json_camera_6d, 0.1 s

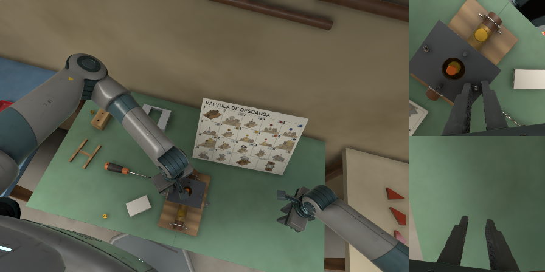R 287 292 885, -10 45 89, 48 -76 43, 31. L -115 190 900, -10 45 89, -82 47 -33, 17. Base. Camera 1037, 10 -44 -89
{"right": {"position": [0.287, 0.292, 0.885], "rotation": [-0.874, -0.466, 0.139, 0.477, -0.765, 0.434], "gripper": 0.031}, "left": {"position": [-0.115, 0.190, 0.900], "rotation": [0.568, 0.758, -0.319, -0.816, 0.472, -0.332], "gripper": 0.017}, "base": [0.000, 0.000, 0.000]}

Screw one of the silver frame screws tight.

{"right": {"position": [0.288, 0.292, 0.885], "rotation": [-0.874, -0.465, 0.141, 0.476, -0.765, 0.433], "gripper": 0.031}, "left": {"position": [-0.114, 0.189, 0.901], "rotation": [0.893, 0.436, -0.114, -0.439, 0.784, -0.439], "gripper": 0.017}, "base": [0.000, 0.000, 0.000]}
